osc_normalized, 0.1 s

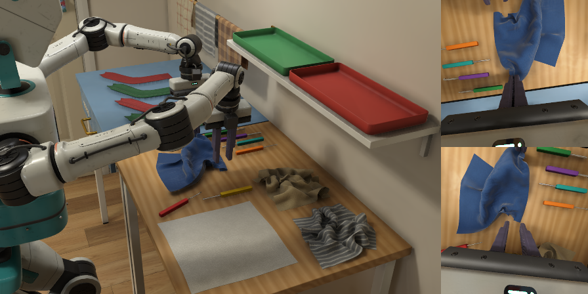R 572 -40 836, 0 14 -99, 100 0 0, 28. L 559 150 831, -1 -13 -99, -100 1 0, 2. Base. Camera 96 -1138 1554, 34 80 -50, 92 -39 0

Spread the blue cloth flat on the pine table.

[0.001, 0.010, -0.006, -0.009, -0.003, -0.013, 0.57, 0.000, 0.001, 0.000, -0.025, -0.005, 0.000, 0.96, 0.000, 0.000, 0.000]
